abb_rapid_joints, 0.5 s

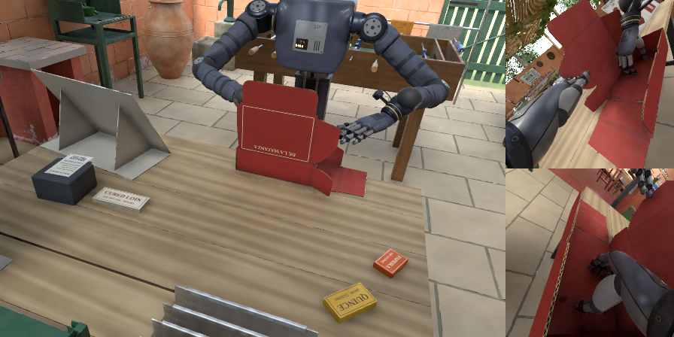R joints 54 26 -70 86 73 -55 -25, 532 -10 797, 1 1 -100, 28 96 1, 67, tips 15 6 125, 20 87 125, 4 88 125, -13 89 122, -27 88 109. L joints 15 55 -16 108 81 -49 -27, 528 257 896, 24 -24 -94, -67 66 -34, 28, tips 55 -104 75, 26 -141 100, 4 -153 102, -18 -145 98, -40 -123 85. Torso joints 672. Base. Camera 1594 269 1422, -81 -26 -52, -33 94 5
T_ROB_R: MoveAbsJ [54.4,26.4,-69.8,85.7,73.3,-55.2,-25.0], vmax, fine, tool0;
T_ROB_R: g_MoveTo 66.7;
T_ROB_R: Set_thumb [14.9,5.6,124.6];
T_ROB_R: Set_index [20.3,86.9,125.3];
T_ROB_R: Set_middle [3.9,87.6,125.4];
T_ROB_R: Set_ring [-12.5,88.5,121.6];
T_ROB_R: Set_little [-27.3,88.4,108.9];
T_ROB_L: MoveAbsJ [14.6,55.3,-15.7,108.1,81.0,-48.6,-26.7], vmax, fine, tool0;
T_ROB_L: g_MoveTo 28.0;
T_ROB_L: Set_thumb [55.5,-104.0,74.5];
T_ROB_L: Set_index [26.3,-141.0,100.1];
T_ROB_L: Set_middle [4.2,-153.0,101.7];
T_ROB_L: Set_ring [-17.6,-145.0,97.6];
T_ROB_L: Set_little [-40.2,-123.2,84.7];
Set_torso [672.3];
Set_base [0.0,0.0,0.0];

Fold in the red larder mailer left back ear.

T_ROB_R: MoveAbsJ [53.9,26.2,-70.1,85.0,73.3,-55.0,-25.5], vmax, fine, tool0;
T_ROB_R: g_MoveTo 66.6;
T_ROB_R: Set_thumb [15.0,8.9,125.0];
T_ROB_R: Set_index [20.4,88.2,125.3];
T_ROB_R: Set_middle [3.2,93.2,126.8];
T_ROB_R: Set_ring [-12.5,88.0,121.5];
T_ROB_L: MoveAbsJ [25.9,46.9,-20.8,94.9,81.3,-51.0,-33.8], vmax, fine, tool0;
T_ROB_L: g_MoveTo 27.8;
T_ROB_L: Set_thumb [55.3,-104.1,74.4];
T_ROB_L: Set_index [26.6,-143.9,96.3];
T_ROB_L: Set_middle [3.8,-153.1,102.4];
T_ROB_L: Set_ring [-17.7,-145.0,97.6];
T_ROB_L: Set_little [-40.3,-123.2,84.7];
